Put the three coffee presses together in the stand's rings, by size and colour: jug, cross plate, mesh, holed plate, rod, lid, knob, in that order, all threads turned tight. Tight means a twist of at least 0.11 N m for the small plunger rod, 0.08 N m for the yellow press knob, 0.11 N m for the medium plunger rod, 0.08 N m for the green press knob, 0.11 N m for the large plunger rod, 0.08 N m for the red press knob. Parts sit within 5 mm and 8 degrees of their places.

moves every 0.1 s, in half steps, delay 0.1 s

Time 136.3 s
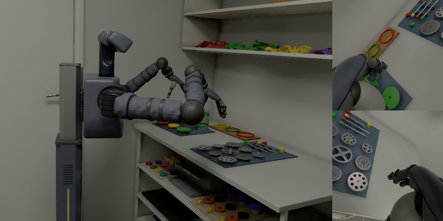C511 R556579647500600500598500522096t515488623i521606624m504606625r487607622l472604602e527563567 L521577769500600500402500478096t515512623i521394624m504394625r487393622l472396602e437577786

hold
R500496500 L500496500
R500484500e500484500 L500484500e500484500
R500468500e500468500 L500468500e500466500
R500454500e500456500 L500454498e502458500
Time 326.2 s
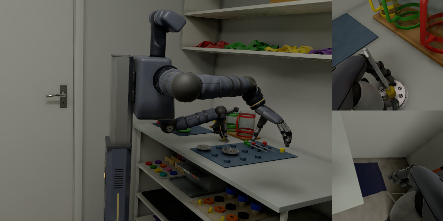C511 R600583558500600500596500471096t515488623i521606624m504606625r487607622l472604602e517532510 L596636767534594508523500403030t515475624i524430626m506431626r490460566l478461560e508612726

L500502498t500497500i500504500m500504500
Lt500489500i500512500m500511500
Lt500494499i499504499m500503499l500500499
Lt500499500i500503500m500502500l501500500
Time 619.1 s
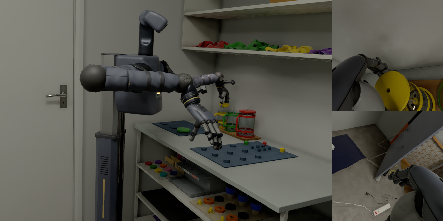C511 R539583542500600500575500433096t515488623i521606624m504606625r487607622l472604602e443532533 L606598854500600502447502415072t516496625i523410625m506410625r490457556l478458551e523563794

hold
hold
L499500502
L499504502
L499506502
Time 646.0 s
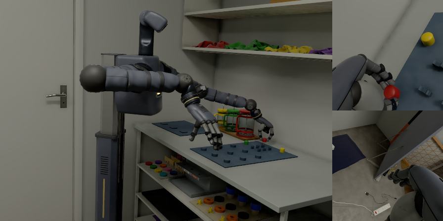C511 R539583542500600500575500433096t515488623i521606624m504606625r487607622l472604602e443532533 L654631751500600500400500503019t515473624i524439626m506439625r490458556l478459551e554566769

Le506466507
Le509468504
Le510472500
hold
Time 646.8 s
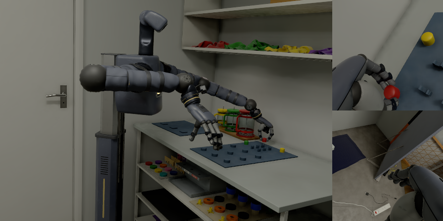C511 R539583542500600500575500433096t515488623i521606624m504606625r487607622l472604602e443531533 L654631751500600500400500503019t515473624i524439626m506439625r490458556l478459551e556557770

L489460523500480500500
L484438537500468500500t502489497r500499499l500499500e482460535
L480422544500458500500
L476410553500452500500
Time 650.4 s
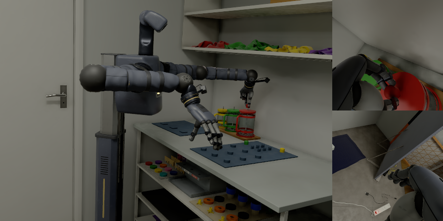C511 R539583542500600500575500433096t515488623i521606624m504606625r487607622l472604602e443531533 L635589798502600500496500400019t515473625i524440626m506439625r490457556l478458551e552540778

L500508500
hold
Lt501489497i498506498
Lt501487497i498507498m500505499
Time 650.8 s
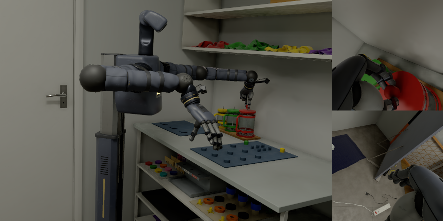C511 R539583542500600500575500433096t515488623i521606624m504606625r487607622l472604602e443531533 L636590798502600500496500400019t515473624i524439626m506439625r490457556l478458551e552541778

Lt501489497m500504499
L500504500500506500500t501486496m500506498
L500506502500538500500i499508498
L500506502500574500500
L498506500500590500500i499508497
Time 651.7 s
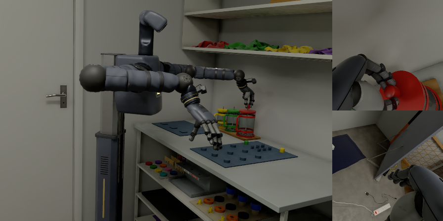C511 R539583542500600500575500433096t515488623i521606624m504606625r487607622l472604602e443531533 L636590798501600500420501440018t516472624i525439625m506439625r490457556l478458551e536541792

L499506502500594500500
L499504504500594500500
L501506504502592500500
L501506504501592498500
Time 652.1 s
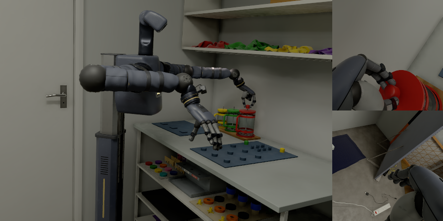C511 R539583541500600500575500433096t515488623i521606624m504606625r487607622l472604602e443531533 L635590798501600500400501505018t516472624i525439625m506439625r490457556l478458551e532541794

L500504502501588498500
L500506502500556498500
L500506500500522500500
L499504502
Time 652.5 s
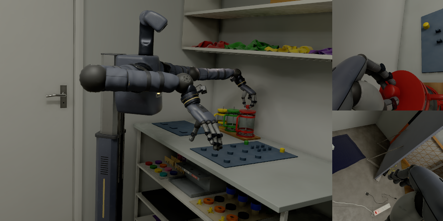C511 R539583541500600500575500433096t515488623i521606624m504606625r487607622l472604602e443531533 L636590798502600499414502552018t516472624i525439625m506439625r490457556l478458551e542544788

hold
Lt500490497i498506498m500505498
L501502504t500497499i499502499m500502499
L499498504t500501500i500499500m500499500
Lt500502500i500498500m500498500
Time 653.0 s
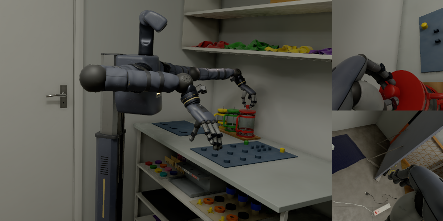C511 R539583541500600500575500433096t515488623i521606624m504606625r487607622l472604602e443531533 L636590798501600500415501553019t516473624i524439625m506438625r490457556l478458551e542544787

L500498502500494500500t500503500i500497500m500497500
L500498500500466500500t500504500i500496500m500496500
L500500498500438502500i500493500m500494500r500502504l501502502
L498500499500424502500t499501501i499493500r500501503l500501503
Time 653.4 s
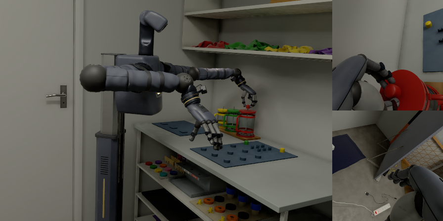C511 R539583542500600500575500433096t515488623i521606624m504606625r487607622l472604602e443531533 L636590798501600500410501543026t516476624i525435626m506435626r490457556l478458551e539543789

L499500496500422500500i499497500r500502507l501502506
L503500495498420500500t499499500r500501504l500500504
L503500495498418500500l500500502
L501500498500414500500r500500502l500500502
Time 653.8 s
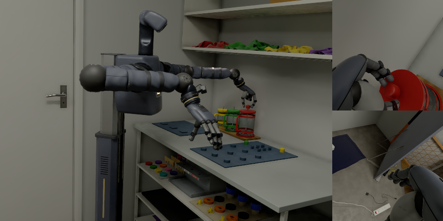C511 R539583542500600500575500433096t515488623i521606624m504606625r487607622l472604602e443531533 L635590798500600500401500487032t515477625i524429626m506430626r490460562l478460556e532542794

L500498500500410500500r500500502e529496483
L500500502500402500500r500500502
L502500501502394500500r500500502l501500501
L502500500502390500500r500500502
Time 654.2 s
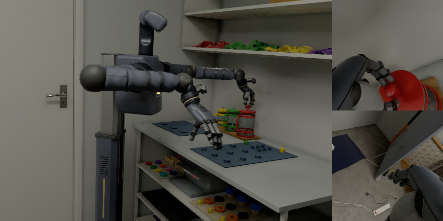C511 R539583542500600500575500433096t515488623i521606624m504606625r487607622l472604602e443531533 L635590798500600500431500428031t515476624i524430626m506430626r490460564l478460558e538541791

L502500500500394500500e585502424
L500500498500430502500l500501501
L498500499500472502500
L496500501
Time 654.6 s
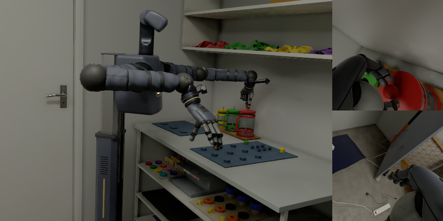C511 R539583541500600500575500433096t515488623i521606624m504606625r487607622l472604602e443531533 L636590797501600500493501400031t515476624i524430626m506430626r490460566l479461559e553542778

hold
Lt500497500i500504500m500504500
Lt500495500i500506500m500506500
Li500506500
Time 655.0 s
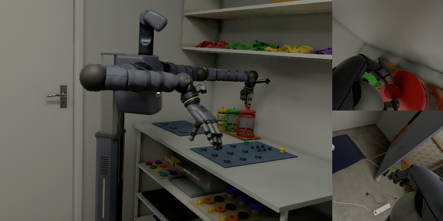C511 R539583542500600500575500433096t515488623i521606624m504606625r487607622l472604602e443531533 L636590798500600500496500400030t515476624i524431626m506431626r490460566l479461560e553542777

Lt500496500i500505500m500505500
Lt500496500m500501500
L500502500t500496499i500503499m500503499
L500506500t501490497i499505498m500505497r500500497l501499498
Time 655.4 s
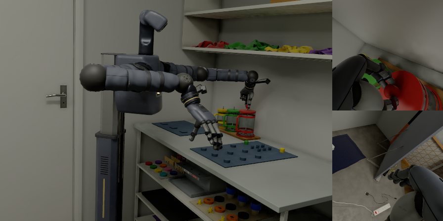C511 R539583542500600500575500433096t515488623i521606624m504606625r487607622l472604602e443531533 L636590798500600500496500400021t515472625i524436626m506436626r490460566l479461560e553542777

L500508500t501486496i499507498m500508497
Lr500500497l501500497
L500506500i499507498r500500497l500500497
Lr500500497
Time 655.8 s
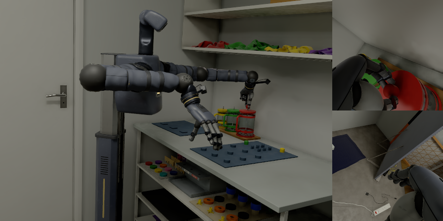C511 R539583541500600500575500433096t515488623i521606624m504606625r487607622l472604602e443531533 L636590798500600500496500400019t515471624i524437626m507436625r490460563l479461557e553542777

Lr500500497l500500498
L500506500500504500500r500500497l501499498
L500508500500534500500
L500508500500570502500r500499497l500499498
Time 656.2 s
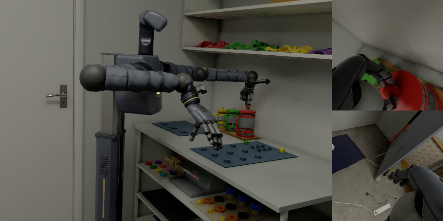C511 R539583541500600500575500433096t515488623i521606624m504606625r487607622l472604602e443531533 L636590798501600500492501400019t515471624i524437625m507436625r490460559l479460554e553542777

L498506500499590502500
L498506500498594500500
L498506500500594500500r499499499l500499498
L498506499500594500500
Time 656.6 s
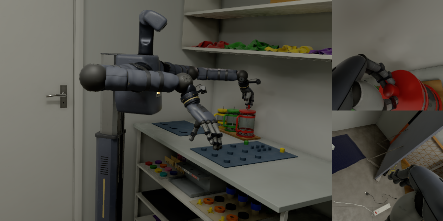C511 R539583542500600500575500433096t515488623i521606624m504606625r487607622l472604602e443531533 L636590798500600500433500426019t515470624i524437625m507436625r491459557l479459552e540542789

L500506498498594500500
L500506500498594500500r500498499
L500506502500594500500
L501506504500592498500
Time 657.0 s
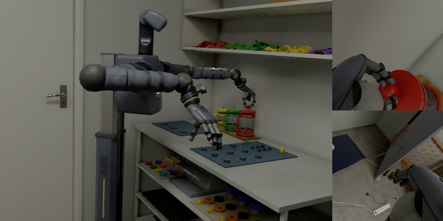C511 R539583542500600500575500433096t515488623i521606624m504606625r487607622l472604602e443531533 L635590797499600500401499486019t515470624i524437625m507436625r490458556l478458551e532542794

L500506502500592498500
L500506502500590500500
L500506500500560500500
L500506500500524498500
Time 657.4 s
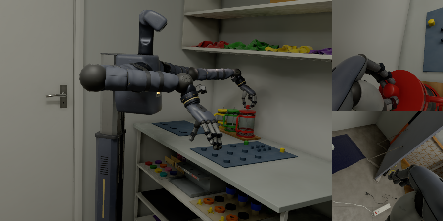C511 R539583541500600500575500433096t515488623i521606624m504606625r487607622l472604602e443531533 L636590798500600500412500548019t516471624i524437625m507437625r490457556l478458551e540544789

hold
hold
L500502500t501489497i499505498m499505498
L500500500t500496499i500502499m500502499
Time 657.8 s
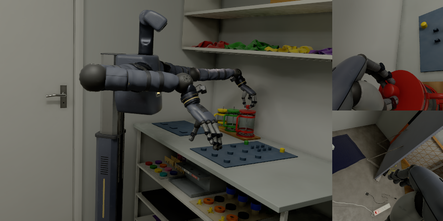C511 R539583542500600500575500433096t515488623i521606624m504606625r487607622l472604602e443531533 L636590798501600500415501552019t516471624i524437625m507437625r490457556l478458551e543545787

L500498500t500501500i500499500m500499500
L499498502500494500500t500502500i500498500m501498500
L499498502500466502500t500503500i500497500m500497500
L498498500500436500500t500504500i500496500m500496500
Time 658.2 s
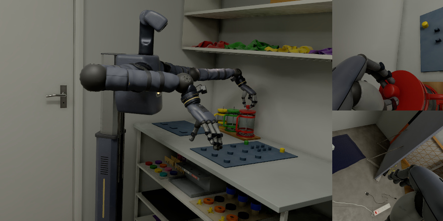C511 R539583542500600500575500433096t515488623i521606624m504606625r487607622l472604602e443531533 L636590798500600500412500548023t516473624i524435625m507435625r490457556l478458551e542544787

L498498499500422498500
L498500499500420498500t500502500i500497500m500497500r500501501l500501501
L501500498498420499500r500501502
L504500499498416500500r500502506l500502505
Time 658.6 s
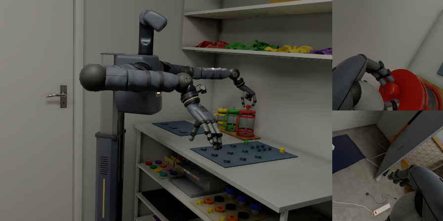C511 R539583542500600500575500433096t515488623i521606624m504606625r487607622l472604602e443531533 L635590798500600501400500493030t515476624i524431625m507431625r490457556l478459551e532543794

L502500501500412500500r500500504
L500500500500406500500r500501503
L500500500500398500500r500500502l501500504e553506465
L502498500500392500500l501500504
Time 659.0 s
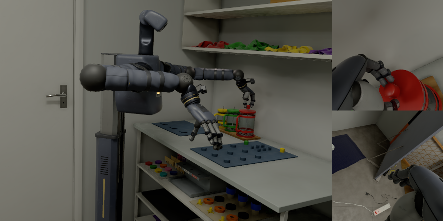C511 R539583542500600500575500433096t515488623i521606624m504606625r487607622l472604602e443531533 L635590798500600500426500432031t515476624i524431625m507430625r490459561l478461556e535543792

L502500500500388500500r500500502
L500502498500398502500r500500502e583502425
L500500498500438502500i499500500r500500502
Lr500500502
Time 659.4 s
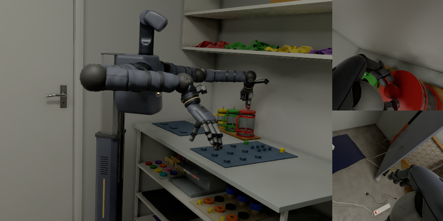C511 R539583542500600500575500433096t515488623i521606624m504606625r487607622l472604602e443531533 L636590797501600500492500400031t515476624i524431625m507430625r490459564l479461559e551544780

hold
Lr500501501
Lr500501501
hold
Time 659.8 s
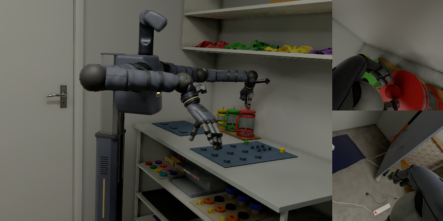C511 R539583542500600500575500433096t515488623i521606624m504606625r487607622l472604602e443531533 L635590798501600500496500400031t515476624i523431625m507430625r490459565l479461559e553544777

L501502498
hold
L500500500
hold
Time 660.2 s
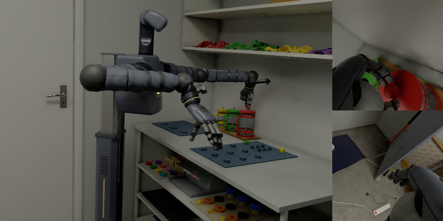C511 R539583542500600500575500433096t515488623i521606624m504606625r487607622l472604602e443531533 L636590797500600500496500400031t515476624i523431625m507430625r490460566l479461559e553544777

hold
Lt500496500i500504500m500505500
hold
Lt500496500i500504500m500505500
Lt500496500i500504500m500505500
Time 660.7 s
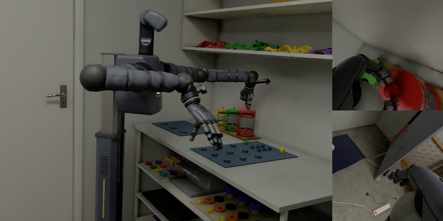C511 R539583542500600500575500433096t515488623i521606624m504606625r487607622l472604602e443531533 L636590797500600500496500400024t515473624i523434625m507434626r490460566l479461559e553544777

Li500504500
L500502500t500498500i500501500m500502499
L500504500t500493498i500502499m500503498r500500498l500500499
Lt501487496i499504498m499506497r500500497l500500497
Lt501486496i499505498l501500497
L500504500i499506498m499508497r500500497
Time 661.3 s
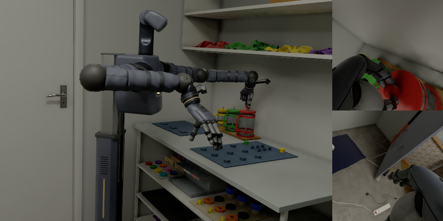C511 R539583542500600500575500433096t515488623i521606624m504606625r487607622l472604602e443531533 L636590797500600500496500400020t516471624i524436625m506436625r490460564l479461558e553544777

Lr500500497l501499498
Ll500500498
L500504502500508500500r500500497l500500498
L500504502500542500500l500500498
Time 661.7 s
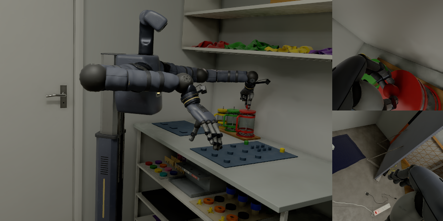C511 R539583542500600500575500433096t515488623i521606624m504606625r487607622l472604602e443531533 L636590797500600500495500400019t515470624i523436625m506437625r490460561l479460555e553544777

L499504502500576502500r500499497l500499498
L499504502500590500500
L499504502498592500500
L498504500498594500500t499487496m501506498r499499498l500499498
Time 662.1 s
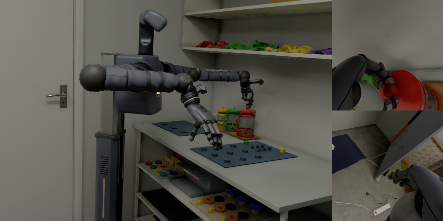C511 R539583542500600500575500433096t515488623i521606624m504606625r487607622l472604602e443531533 L636590798500600500444500417019t516470624i523436625m506437625r491459558l479459553e543544787

L500506500500594500500
L500506500500594500500
L500504500500594500500i499506499r500498499
L500504502500592500500
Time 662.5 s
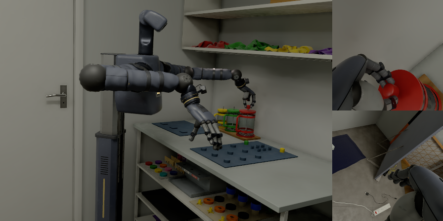C511 R539583542500600500575500433096t515488623i521606624m504606625r487607622l472604602e443531533 L635590797499600500404499472019t516470624i524436625m507436625r490458556l478458551e533543793

L500506502500592500500
L500506502498594500500
L500506502498586499500
L502506500500552498500
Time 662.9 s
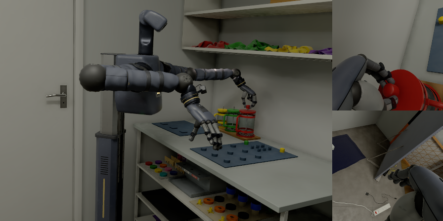C511 R538583541500600500575500433096t515488623i521606624m504606625r487607622l472604602e443531533 L636591798499600500408499539019t516470624i524436625m507436625r490457556l478458551e537545790

L500504498500518500500
L500504500
hold
hold
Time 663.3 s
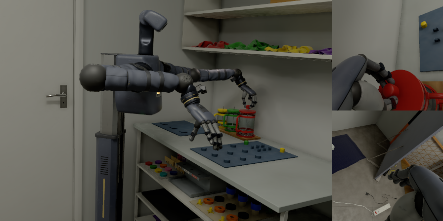C511 R539583542500600500575500433096t515488623i521606624m504606625r487607622l472604602e443531533 L636591798500600500415500552019t515470624i524437625m507437625r490457556l478458551e543546786

L500502500t500491498i499504499m500505499
L500498500t500497500i500501500m500501500
Lt500501500i500499500m500499500
L500498500500494500500t500502500i500498500m500498500
L500498502500466500500t500503500i500496500m500496500
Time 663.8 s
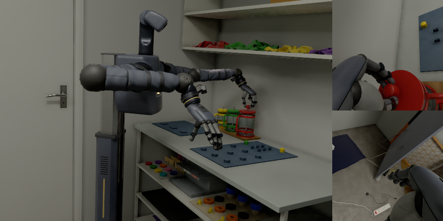C511 R539583542500600500575500433096t515488623i521606624m504606625r487607622l472604602e443531533 L636590798500600500415500552021t515472624i524436625m507436626r490457556l478458551e543546786

L500498500500436500500t500503500
L498498499500422498500
L498498499500420498500i500498500m500498500r500501502l500501502
L500498498500420500500r500502506l500502505
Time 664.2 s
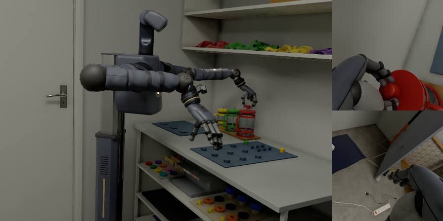C511 R539583542500600500575500433096t515488623i521606624m504606625r487607622l472604602e443531533 L636590798500600501401500515028t515475624i524432625m507432626r490457556l478458551e534545793

L501498498500418500500t500501500m500498500r500501504l500501504
L502500500500412498500i500499500r500503504
L502500501500406498500r500502504l500500502
L502498501500398500500e551504465
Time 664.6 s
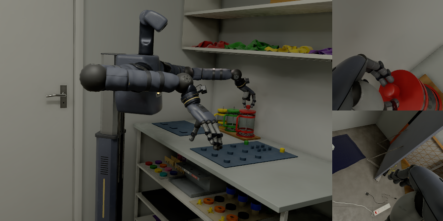C511 R539583542500600500575500433096t515488623i521606624m504606625r487607622l472604602e443531533 L635590798500600501411500455030t515476624i524431625m507430626r490459561l478460555e533544793

L502500500500392500500
L502498500500388500500r500500502l501500502
L500500498500398502500
L498500499500438502500r500499501
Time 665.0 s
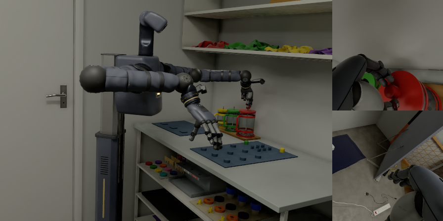C511 R539583542500600500575500433096t515488623i521606624m504606625r487607622l472604602e443532533 L636590798501600500469500405031t515476624i524430625m507430626r490461564l478460557e547546783

Lr500499501l500500501
hold
Ll500501501
hold
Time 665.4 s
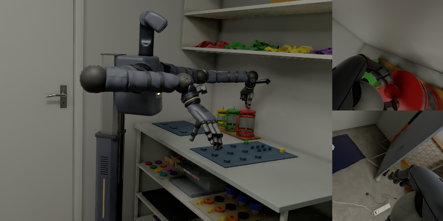C511 R539583542500600500575500433096t515488623i521606624m504606625r487607622l472604602e443532533 L635590798500600501496501400031t515476624i524430625m507430626r490460566l479460559e553546777

L501500498i500501500m500502500
Lt500496500i500505500m500506500
hold
Li500505500m500506500
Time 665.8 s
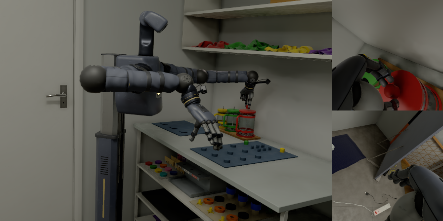C511 R539583542500600500575500433096t515488623i521606624m504606625r487607622l472604602e443532533 L636590797500600500496500400029t515475624i524432625m507432626r490460566l479461559e553546777

Lt500497500i500504500
Lt500497500
L500502500t500497499i500502499m500502498
L500504500t501492498i499504499m499505498r500500497l500499498
Lt501487496i499506498m499507497l501500497
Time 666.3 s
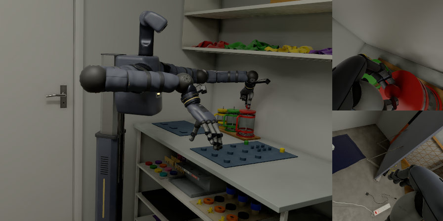C511 R539583542500600500575500433096t515488623i521606624m504606625r487607622l472604602e443532533 L636590798500600500496500400021t515472624i524436626m507437626r490460566l479461559e553546777

L500504500r500500497l501499497
Lt501487497i499507498m500507498r500500497l501499498
L500506500r500500497l500500498
Lr500500497l500500498
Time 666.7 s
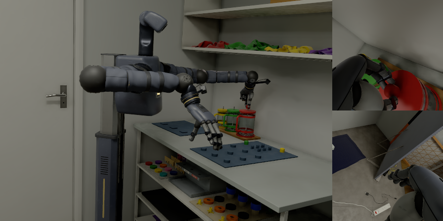C511 R539583542500600500575500433096t515488623i521606624m504606625r487607622l472604602e443532533 L636590798500600500496500400018t515471624i524437625m506438625r490460562l479460556e553546777

Lr500500497l500500498
hold
L500508500500524500500r500499497l500499498
L502508500500560500500
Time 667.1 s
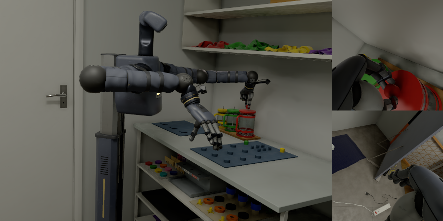C511 R539583541500600500575500433096t515488623i521606624m504606625r487607622l472604602e443532533 L636590797500600500494500400018t515471624i524437625m506438625r490460559l479460554e553546777

L502506500498586500500
L500506500499594502500r499499499l500499498
L500508500500594500500
L501508498500594500500
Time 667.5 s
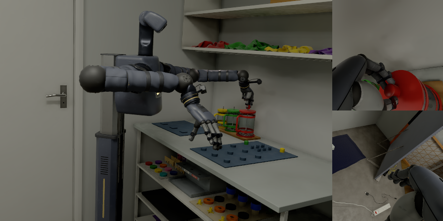C511 R539583542500600500575500433096t515488623i521606624m504606625r487607622l472604602e443532533 L636590798500600500437500422018t515471624i524437625m506438625r490459557l478459551e541546788

L500506498500594500500r500498499
L500506498498594500500
L500506500498594500500
L502506501500592500500
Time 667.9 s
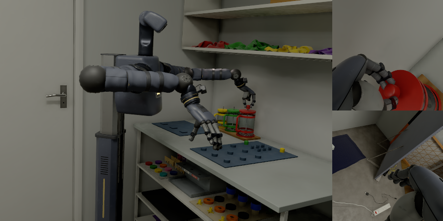C511 R539583542500600500575500433096t515488623i521606624m504606625r487607622l472604602e443532533 L635590797499600500402499481018t515471624i524437625m506438625r490457556l478458551e532545794

L502506500500592500500
L502506500500594500500
L501506498500572498500
L500506498500534498500
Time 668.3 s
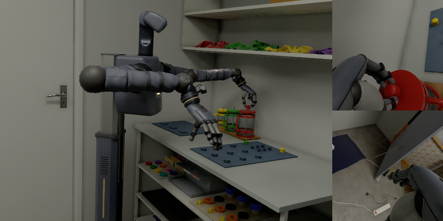C511 R539583542500600500575500433096t515488623i521606624m504606625r487607622l472604602e443532533 L636590798500600501411499546018t515471624i524437625m506438625r490457556l478458551e540547789

hold
hold
hold
L500504500t500494498i499503499m500503499
L500500500t500501500i500499500m500499500
